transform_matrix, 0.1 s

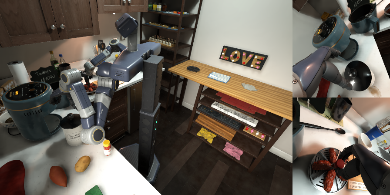R 557 -123 99, 1 0 -100, 80 -60 0, 25, tips 15 27 124, 24 67 125, 6 66 125, -10 43 56, -22 42 51. L 270 373 282, 0 0 -100, -100 0 0, 96, tips 15 12 123, 21 -106 124, 4 -106 125, -13 -107 122, -28 -104 102. Base. Camera -386 853 818, 28 -78 -56, -93 -37 5
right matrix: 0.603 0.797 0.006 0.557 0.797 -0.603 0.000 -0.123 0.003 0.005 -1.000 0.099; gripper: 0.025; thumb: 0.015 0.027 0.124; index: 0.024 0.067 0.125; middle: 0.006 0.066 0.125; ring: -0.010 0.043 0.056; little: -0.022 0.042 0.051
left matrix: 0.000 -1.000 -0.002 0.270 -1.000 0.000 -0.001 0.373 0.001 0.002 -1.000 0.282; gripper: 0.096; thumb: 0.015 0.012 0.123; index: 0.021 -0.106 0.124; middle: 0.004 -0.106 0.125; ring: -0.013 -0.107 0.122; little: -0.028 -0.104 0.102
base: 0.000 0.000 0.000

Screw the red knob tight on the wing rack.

right matrix: 0.892 0.452 0.004 0.558 0.452 -0.892 -0.004 -0.122 0.002 0.005 -1.000 0.099; gripper: 0.010; thumb: 0.018 0.043 0.120; index: 0.023 0.060 0.123; middle: 0.006 0.059 0.122; ring: -0.010 0.044 0.056
left matrix: 0.000 -1.000 -0.002 0.270 -1.000 0.000 -0.002 0.373 0.002 0.002 -1.000 0.281
